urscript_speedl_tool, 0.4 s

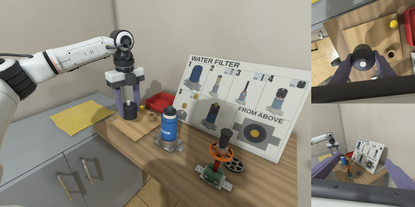R 392 14 -65, -22 14 96, 96 20 19, 128. L -105 308 489, 1 100 0, 78 -1 63, 59. Base. Head 35 30. Camera 394, 0 49 87, 100 0 0

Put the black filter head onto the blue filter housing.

speedl(in_tool([0.000, 0.000, 0.000, 0.00, 0.00, 0.00]), a=5) # right
rq_move(0) # right
speedl(in_tool([-0.070, 0.025, -0.204, 0.00, 0.01, -0.37]), a=5) # left
rq_move(144) # left
set_base([0.000, 0.000, 0.000])
set_head([0.00, 0.00])
